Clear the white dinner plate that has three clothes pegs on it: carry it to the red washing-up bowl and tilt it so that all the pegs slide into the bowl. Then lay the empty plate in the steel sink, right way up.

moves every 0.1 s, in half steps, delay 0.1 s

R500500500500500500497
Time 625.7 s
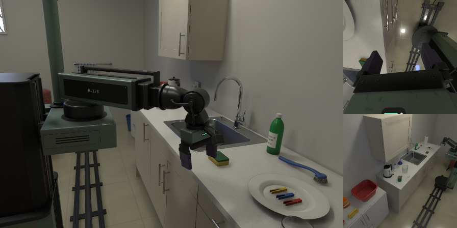C517 R522584410511599498420508441094e494535421

R506500501501510497500
R514498500500524493494
R523496502501536487500
R527496504501542483500
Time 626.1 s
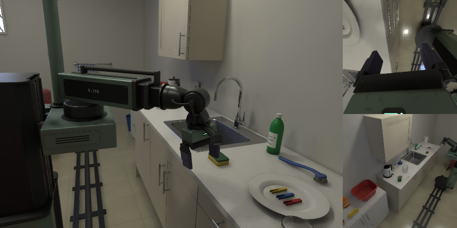C517 R525583410516599496411513455088e494535422

R531494503503548479497
R534492504506556477494
R537490505510560475500
R538486506512564471500
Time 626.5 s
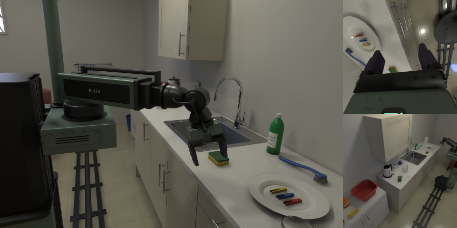C517 R532582411530595491405529495082e495535425

R539484508515564468500
R540484510520562468495
R540482510524560467500
R537480512526558466497
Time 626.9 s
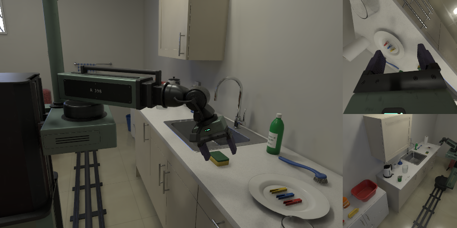C517 R541578413546588486424547545077e495535428

R535478513527556465500
R534476511532556465497
R534474511536554464500
R533474514538550463497
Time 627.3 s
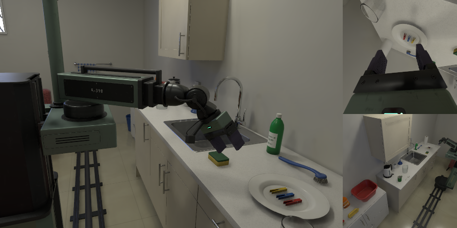C517 R549573415561577482465547581071e495535432

R533472517541548464500
R530470516542546462497
R528468517545544463500
R527468518548540464497
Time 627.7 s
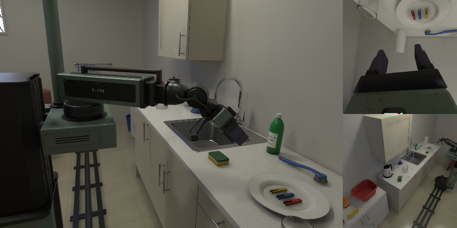C517 R556566419574564481508520598065e495535435

R525468520550538463500
R523466521551536464497
R523464521552532463500
R522462522555530464497
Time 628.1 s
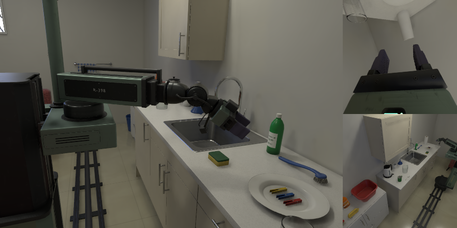C517 R561559424585549481535476591059e496535438

R520464523558526464500
R517462522558522461500
R514462522560520463500
R512462526561518465500
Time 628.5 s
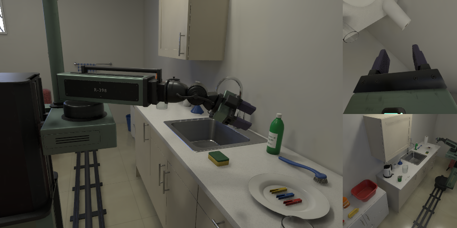C517 R565551428593533483536430562056e495535441

R512462526559514466500
R510464522556510468500
R506468520551508471500
R505472518544504476500
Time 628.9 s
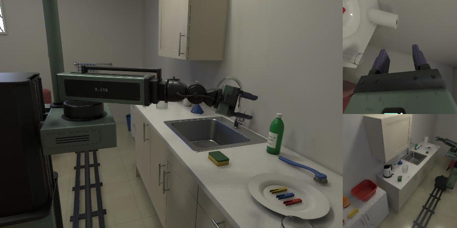C517 R567544433597518485521405523056e495535444

R503476515537502480500
R503482512531502485500
R501488509519502490500
R501494504508500494500
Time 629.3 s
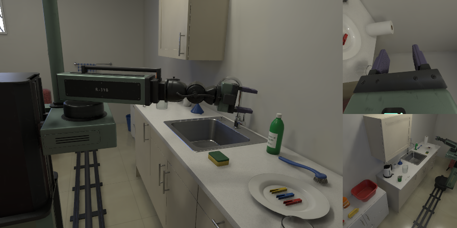C517 R568540436599510487510400499056e495535446

hold
hold
hold
R500502500
R500508500e500510500
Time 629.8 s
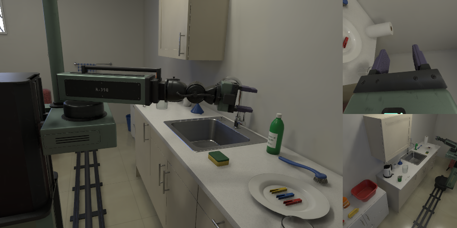C517 R568539436599509487509400498056e495535446

R500518500e500518500
R500526500e500526500
R500532500e500532500
R500540500e500538500
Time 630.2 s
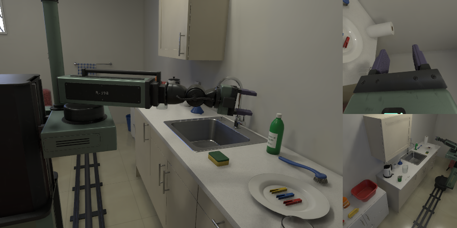C517 R568544436599509487509400498056e495540446

R500548500e500542500
R500554500e500544500
R500554500e500544500
R500552500e500542500
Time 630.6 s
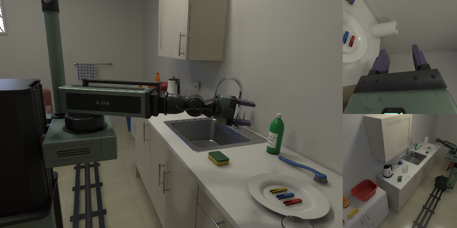C517 R568554436599510487510401498056e495550446

R500550500e500542500
R500548500e500542500
R500550500e500542500
R500550500e500542500
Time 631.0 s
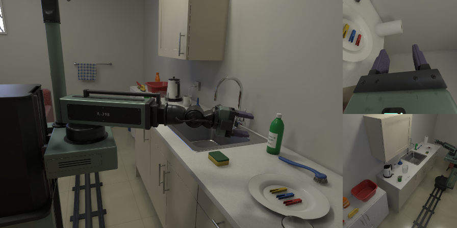C517 R568564436599511487510401498056e495560446

R500550500e500542500
R500550500e500542500
R500550500e500542500
R500550500e500542500
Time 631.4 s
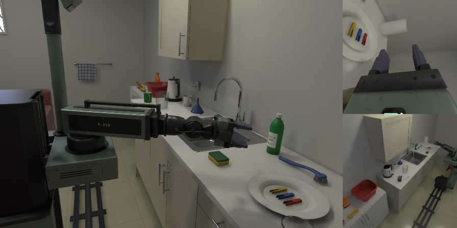C517 R568574436599511487511401498056e495570446

R500550500e500542500
R500550500e500542500
R500550500e500542500
R500548500e500542500
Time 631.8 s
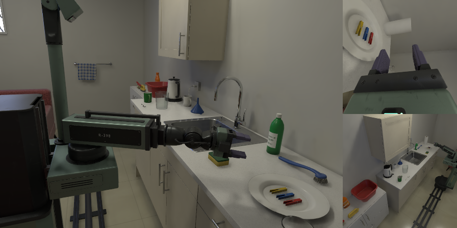C517 R568584436599511487511401498056e495580446

R500548500e500542500
R500550500e500542500
R500550500e500542500
R500550500e500542500
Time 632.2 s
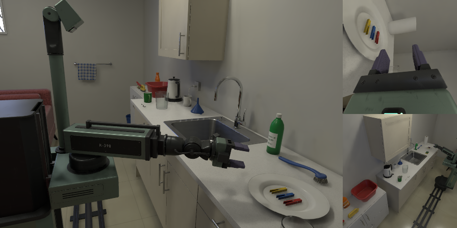C517 R568594436599511487511401498056e495590446

R500548500e500542500
R500548500e500542500
R500548500e500542500
R500548500e500542500
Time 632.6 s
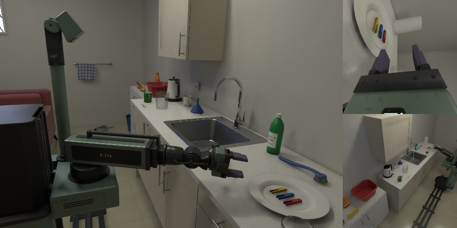C517 R568604436599510487510401498056e495600446

R500544500e500542500
R500538500e500542500
R500528500e500532500
R500518500e500520500
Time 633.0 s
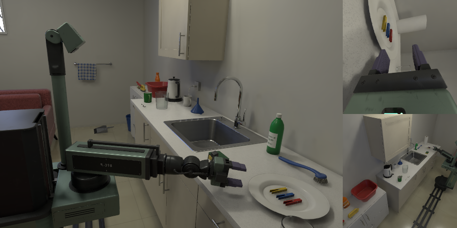C517 R568613436599509487509400498056e495609446

R500508500e500508500
hold
hold
hold
hold
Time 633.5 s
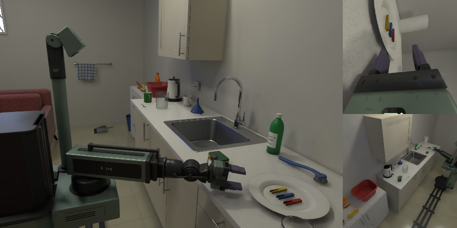C517 R568615436599509487509400498056e495610446

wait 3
R503512501500500507500
R507524500502500513500
R514528500501500516500
R522528500501500516500
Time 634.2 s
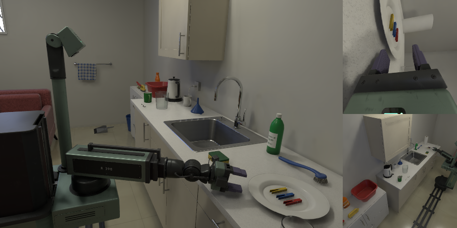C517 R570619436598517487517401498056e497610446

R534522497503500512500
R544512495502500506500
R549506494499500503500
R549502494
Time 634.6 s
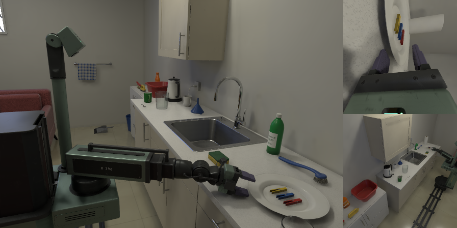C517 R579622435596523487523403497056e507610445

R540500495
R531500496
R516500499
R504500499
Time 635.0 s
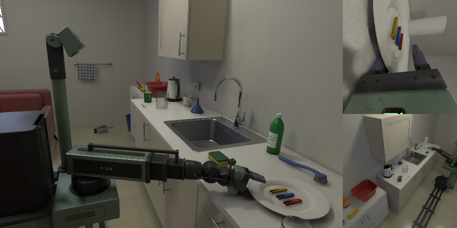C517 R586622434596523487523403497056e514610444

hold
R500500500500500500460
R500500500500500500460
R500500500500500500460
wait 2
R500500500500500500460
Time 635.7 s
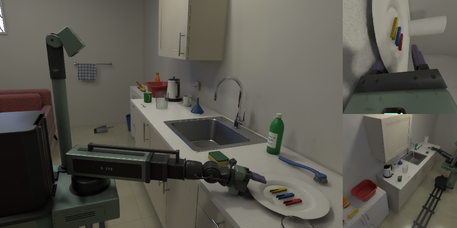C517 R586622434596523487523403497038e514610444

R500500500500500500469
hold
hold
hold
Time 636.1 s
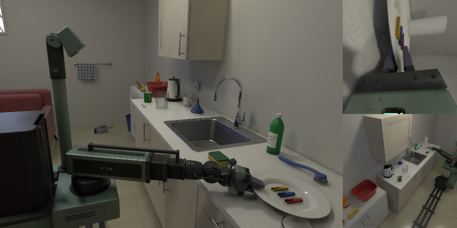C517 R586622434596524487523403497007e514610444

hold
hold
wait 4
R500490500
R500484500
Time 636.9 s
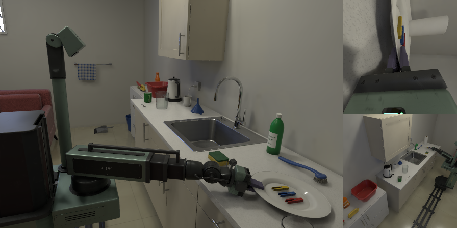C517 R586622434596525487525403497006e514610444

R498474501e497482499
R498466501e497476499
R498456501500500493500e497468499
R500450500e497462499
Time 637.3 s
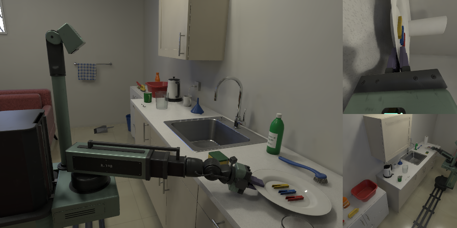C517 R586618435596525487525403497007e514605444

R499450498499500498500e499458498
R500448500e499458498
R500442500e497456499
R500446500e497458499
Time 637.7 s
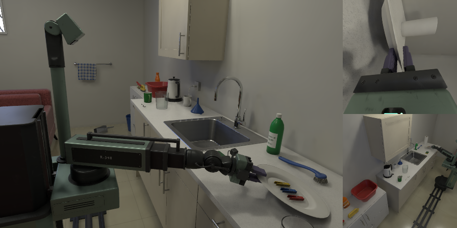C517 R586607434597523487522403497021e514595444

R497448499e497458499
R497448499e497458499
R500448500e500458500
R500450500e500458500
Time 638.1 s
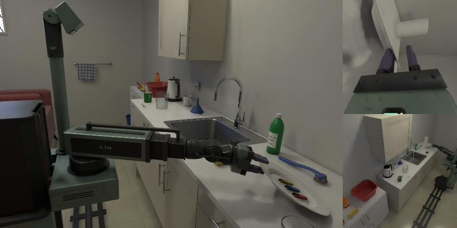C517 R586597434597522487521402497035e513585444

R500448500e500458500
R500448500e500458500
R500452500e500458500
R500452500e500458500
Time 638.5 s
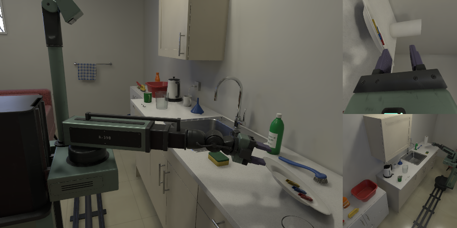C517 R586587434597521487521402497034e514575444

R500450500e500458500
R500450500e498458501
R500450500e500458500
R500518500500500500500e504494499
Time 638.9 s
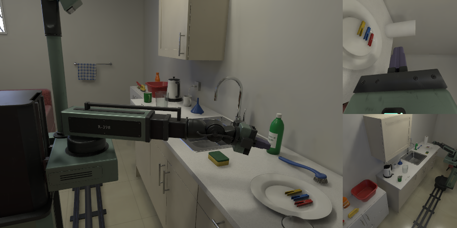C517 R586577434597522487521402497000e514565444

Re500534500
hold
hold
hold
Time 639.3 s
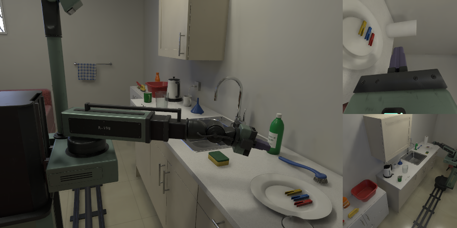C517 R586581434597522487521402497000e513570444

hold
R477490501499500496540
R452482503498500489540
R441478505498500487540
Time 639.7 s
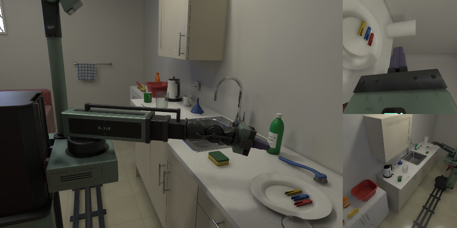C517 R582579435597519487519402498000e508570444

R444480506499500488540
R450482504499502488540
R459484503499502491528
R477490501498500494500
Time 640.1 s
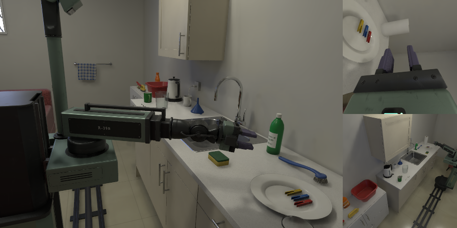C517 R570575436599510487510401498049e496570446

R493496500
hold
hold
hold
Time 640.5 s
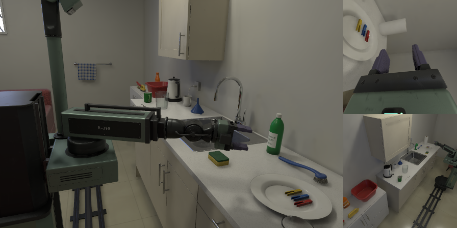C517 R568574436599509487508400499056e495570446

R500506500e500506500
R500518500e500518500
R500532500e500530500
R500542500e500540500
R500552500e500544500
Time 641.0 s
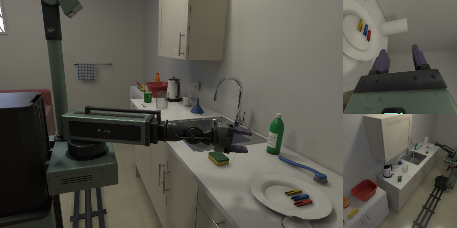C517 R568579436599508487508400499056e495576446

R500556500e500544500
R500554500e500544500
R500552500e500542500
R500550500e500542500
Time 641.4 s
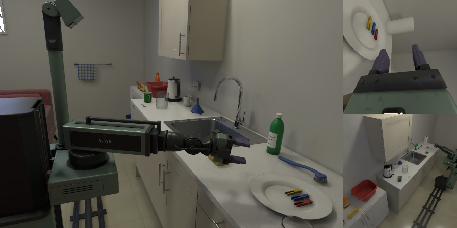C517 R568590436599510487510401499056e495586446

R500550500e500542500
R500548500e500542500
R500548500e500542500
R500548500e500542500
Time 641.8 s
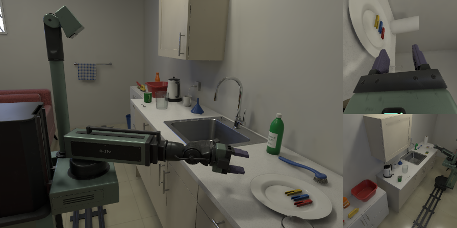C517 R568600436599510487510401499056e495596446

R500550500e500542500
R500550500e500542500
R500548500e500542500
R500540500e500542500
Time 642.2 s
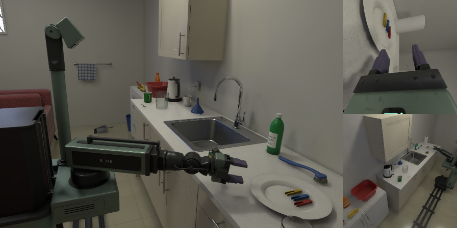C517 R568610436599510487510401499056e495606446

R500528500e500534500
R500514500e500516500
hold
hold
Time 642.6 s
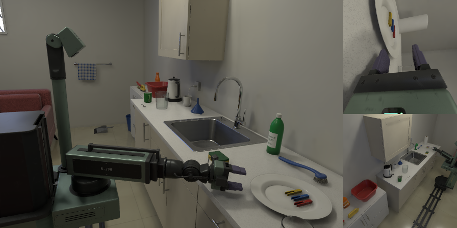C517 R568615436599508487508400499056e495611446

hold
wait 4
R506512501502500506500
R511524502502500513500
R520528501502500518500
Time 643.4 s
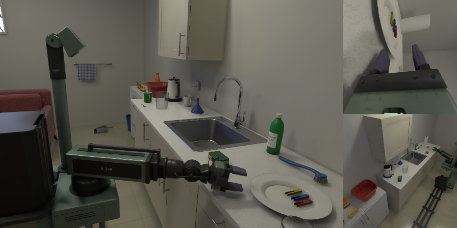C517 R569617436598514487513401498056e497611446

R528528498502500518500
R540520495
R547510495502500506500
R552506495
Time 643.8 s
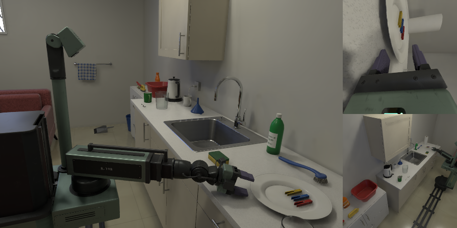C517 R578622435597522487522403497056e506611445

R549502494
R540500495
R531500496
R518500498
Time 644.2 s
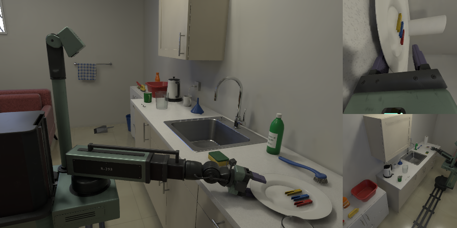C517 R587622434596523487523403497056e515611444

hold
R498498501500500500460
R500500500500500500460
R500500500500500500460
hold
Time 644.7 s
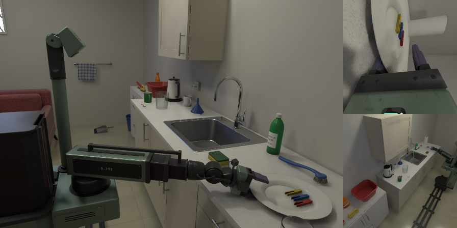C517 R588622434597523487522403497053e516611444

R500500500500500500460
R500500500500500500461
hold
R500498500
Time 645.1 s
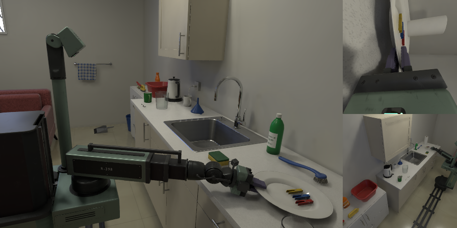C517 R588622434596523487523403497006e516611444

hold
hold
hold
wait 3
R500482500e497490499
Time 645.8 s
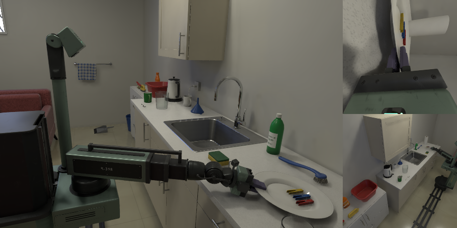C517 R588623434596525487524403496006e516611444

R500464500e497472499
R497450499e497460499
R497446499498500494500e496458498
R500454500497500492500e497464499
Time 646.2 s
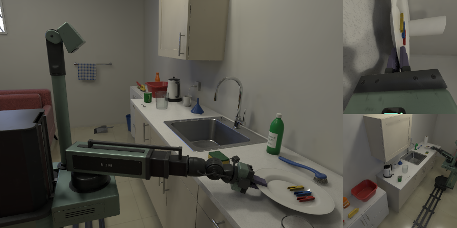C517 R588616434596525487524403496006e516603444

R500470500e499480498
hold
R498494501501500494500
hold
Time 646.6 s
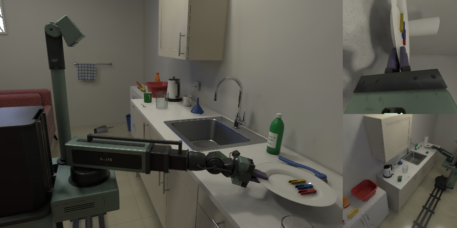C517 R588612434596524487523403497006e516601444

R500492500498500494500
hold
R500488500e499492498
R498482501e499486498
